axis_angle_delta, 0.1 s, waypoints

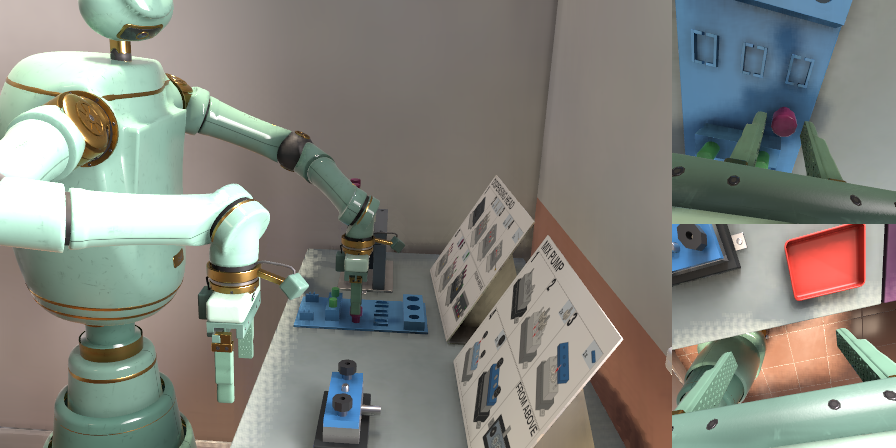R 367 -436 954, 0 0 -100, 0 -100 0, 110. L 500 107 827, 0 0 -100, 0 -100 0, 39. Base. Camera 562 -1246 1404, -8 96 -28, 100 9 2

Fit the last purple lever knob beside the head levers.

right position: 0.0 0.1 0.1
left position: 0.0 0.0 -1.0; rotation: -0.95 0.16 -0.27 0.6
base: 0.0 0.0 0.0
